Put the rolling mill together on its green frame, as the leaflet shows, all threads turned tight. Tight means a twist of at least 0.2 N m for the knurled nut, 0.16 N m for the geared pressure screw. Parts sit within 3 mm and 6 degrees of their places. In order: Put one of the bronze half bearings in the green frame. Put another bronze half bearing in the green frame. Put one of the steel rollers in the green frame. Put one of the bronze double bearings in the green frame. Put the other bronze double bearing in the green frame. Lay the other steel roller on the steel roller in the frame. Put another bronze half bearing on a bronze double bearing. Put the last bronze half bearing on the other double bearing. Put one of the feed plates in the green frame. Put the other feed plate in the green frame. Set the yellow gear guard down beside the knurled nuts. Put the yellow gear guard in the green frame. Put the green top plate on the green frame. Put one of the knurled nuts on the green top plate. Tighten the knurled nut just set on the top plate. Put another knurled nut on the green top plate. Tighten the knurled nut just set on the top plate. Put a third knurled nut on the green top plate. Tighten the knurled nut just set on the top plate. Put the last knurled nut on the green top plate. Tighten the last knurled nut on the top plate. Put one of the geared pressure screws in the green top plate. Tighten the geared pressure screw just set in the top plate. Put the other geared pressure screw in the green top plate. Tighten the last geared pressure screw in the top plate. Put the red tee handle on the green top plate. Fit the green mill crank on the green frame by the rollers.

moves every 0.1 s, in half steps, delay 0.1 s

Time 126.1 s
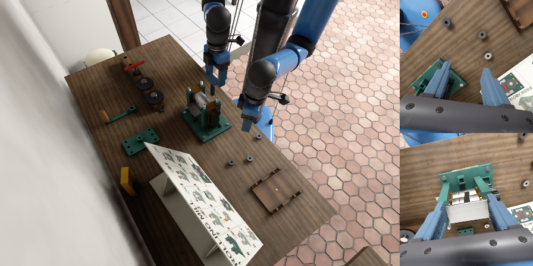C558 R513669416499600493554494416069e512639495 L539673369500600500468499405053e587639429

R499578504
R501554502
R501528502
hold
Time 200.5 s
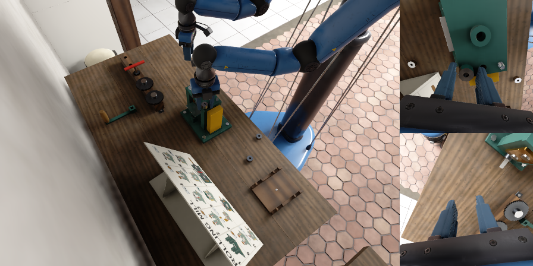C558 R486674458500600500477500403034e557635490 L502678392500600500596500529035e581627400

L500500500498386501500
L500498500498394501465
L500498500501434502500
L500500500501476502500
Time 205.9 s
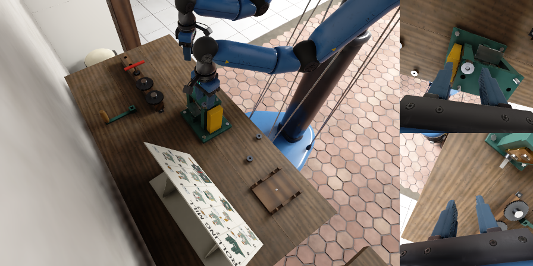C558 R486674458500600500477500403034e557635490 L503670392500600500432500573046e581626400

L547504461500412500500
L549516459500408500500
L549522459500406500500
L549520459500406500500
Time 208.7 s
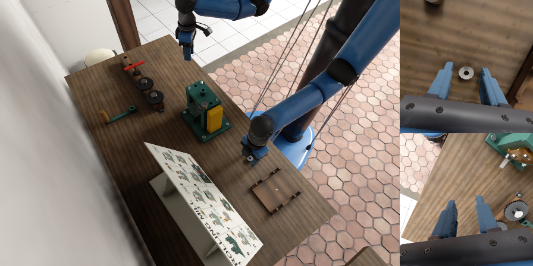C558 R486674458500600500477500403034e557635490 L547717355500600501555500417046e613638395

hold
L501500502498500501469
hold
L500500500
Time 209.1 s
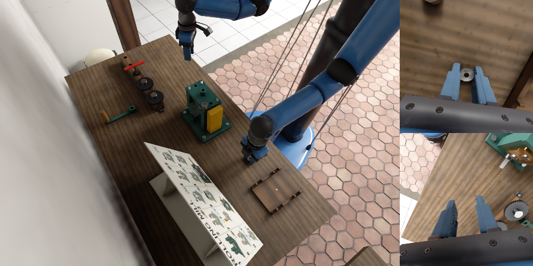C558 R486674458500600500477500403034e557635490 L547718356500600500555500417024e613638395

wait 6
L499500498
hold
hold
hold
R499470498498500507500 L502472499
R498444499494500514500 L500442500
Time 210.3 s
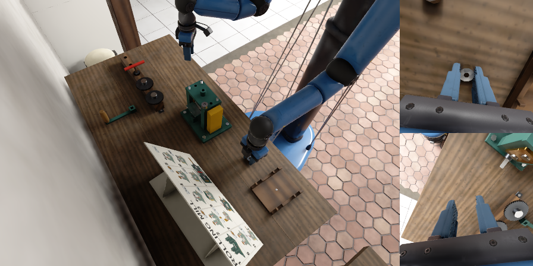C558 R486673458499600499477499403034e557635490 L547717355500600500555500417024e613638395

R498440499494500514500 L497418505500494500500
R500452500495500512500 L493408512502484499500
R500472500 L480414531502460499500
L465430552501434498500
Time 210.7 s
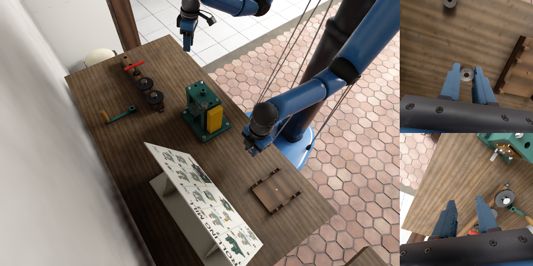C558 R486661457489599495478493403034e558635491 L545699357499600500563500422024e615639397

L456444563501420498500
R498500501500500500500 L450452566500414500500
L450456566500412500500
L452456566502414499500
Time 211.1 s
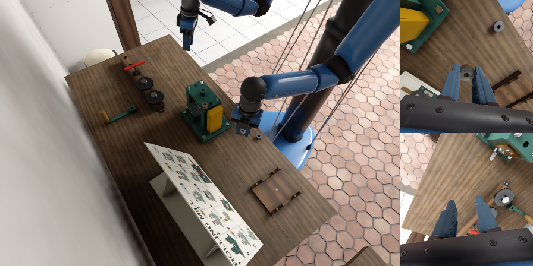C558 R485661457489599495478493403034e558635491 L536687371500600499596500473024e611638398

R502500499 L455454567502414501500
L455454567501412502500
R500500500 L454456565500412500500
L454456565500414500500
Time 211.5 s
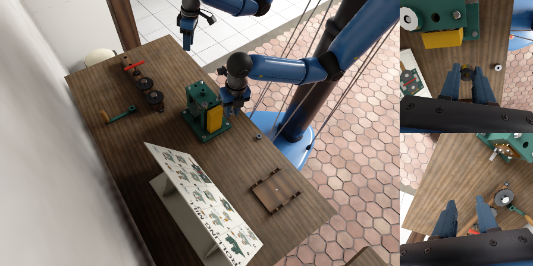C558 R486661457489599495478493403034e558635491 L525677385500600500593500538024e603636399

L454460563500416500500
L458466558502422499500
L472492541502446499500
L486516523500470500500
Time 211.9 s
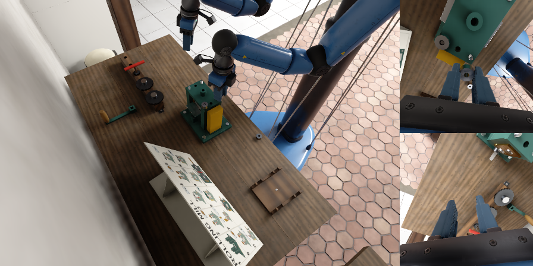C558 R485661457489599495478493403034e558635491 L516669398500600500555500583024e593633402

L494516508501486502500
hold
L502500499
L502500501500500500500
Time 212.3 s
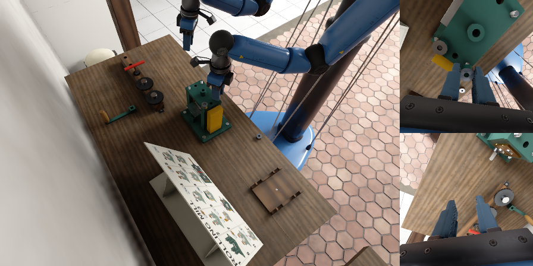C558 R486661457489599495478493403034e558635491 L514672400500600500547500588024e592632403

hold
hold
hold
L500502500
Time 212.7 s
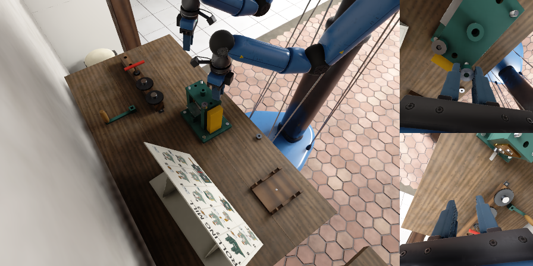C558 R485661457489599495478493403034e558635491 L515672400500600500547500588024e592632403

L500506500
L498508501
L498510501
L500510500
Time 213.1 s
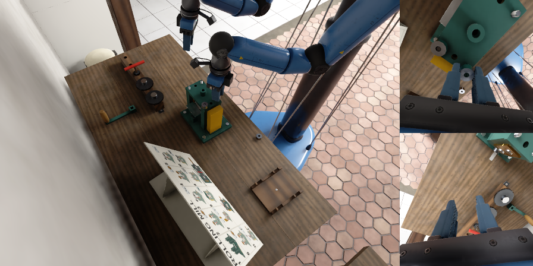C558 R486661457489599495478493403034e558635491 L514674400500600500547500588024e592632403

L500510500
L500510500
L500510500
L500510500
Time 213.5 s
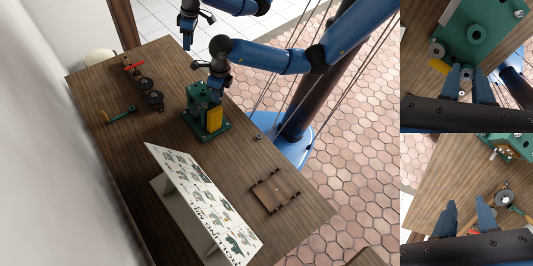C558 R486661457489599495478493403034e558635491 L514676400500600500547500588024e593633403

L500508500
hold
hold
L499500498
hold
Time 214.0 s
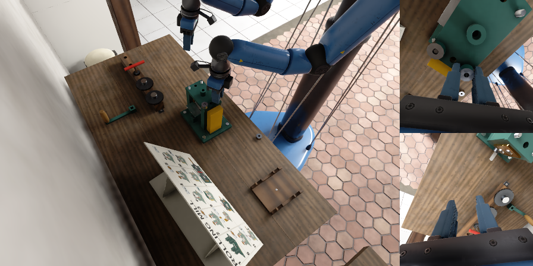C558 R486661457489599495478493403034e558635491 L514677401500600500547500588024e593633403

hold
hold
hold
hold
L498500499500548500500
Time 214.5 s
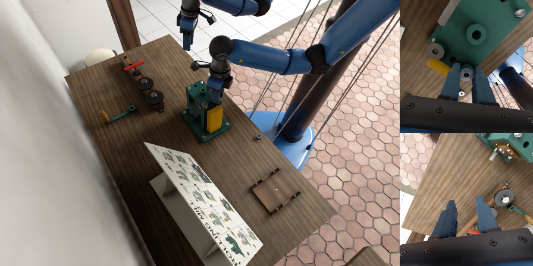C558 R486661457489599495478493403034e558635491 L514677401500600500547500588024e593633403

L498502499500596500500
L500502500500614500500
L500502500500616500500
L500502500500614500500
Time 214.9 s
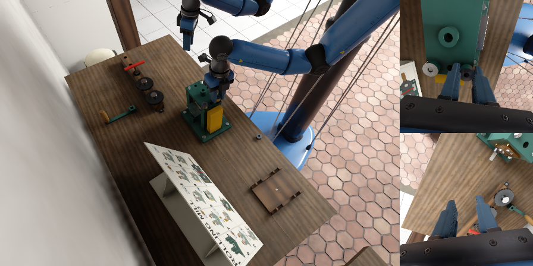C558 R486661457489599495478493403034e558635491 L514677400500600500592500538024e593633403

L500502500500614500500
L500502500500616500500
L502502499500616500500
L502502499500614500500
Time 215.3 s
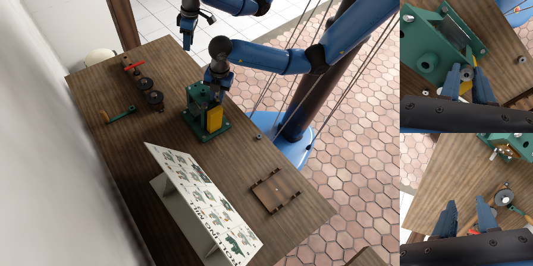C558 R486661457489599495478493403034e558635491 L514677400500600500589500454024e593633403

L502502499500614500500
L502502499500614500500
L502502499500614500500
L504502499500614500500
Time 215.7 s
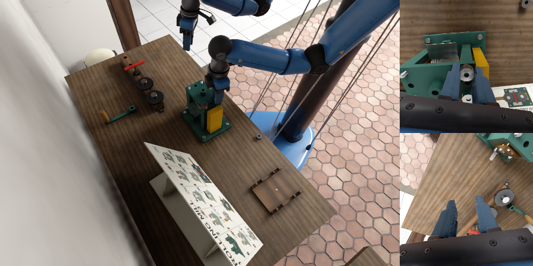C558 R485661457489599495478493403034e558635491 L514677401500600500522500402024e593633403

L504502499500614500500
L503502497500614500500
L503502497500614500500
L503502497500614500500
